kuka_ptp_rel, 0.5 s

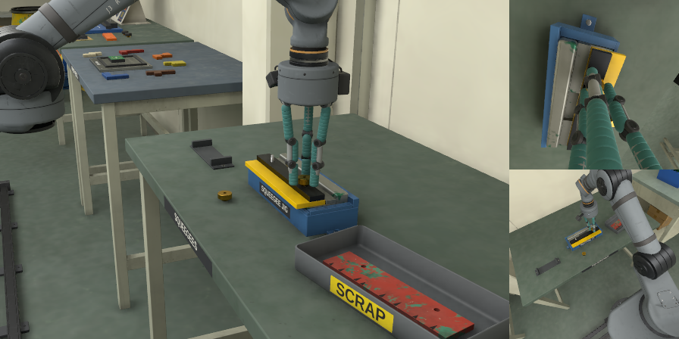R joints 22 -23 46 77 -18 66 16, 650 -50 86, 0 0 -100, -54 -84 0, 25. Torso joints 781. Base. Camera 181 -938 467, 36 86 -35, 92 -39 0

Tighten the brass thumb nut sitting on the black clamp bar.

PTP_REL {A1 -5.82, A2 7.79, A3 -1.14, A4 2.42, A5 0.68, A6 -1.69, A7 58.57}
GRIP(16.4)
